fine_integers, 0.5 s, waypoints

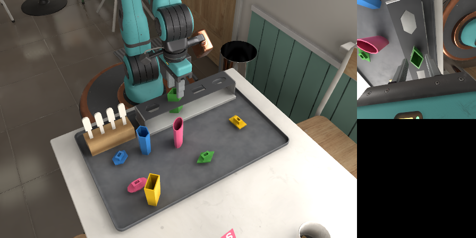R 467 -93 112, -1 -1 -100, -100 8 1, 44. Camera 1082 -497 770, -56 38 -73, 57 82 -2
46657,-9350,11185,21274,-22976,-34,4387

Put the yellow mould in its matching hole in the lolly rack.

53442,-16153,16281,23996,-20137,-45,4387
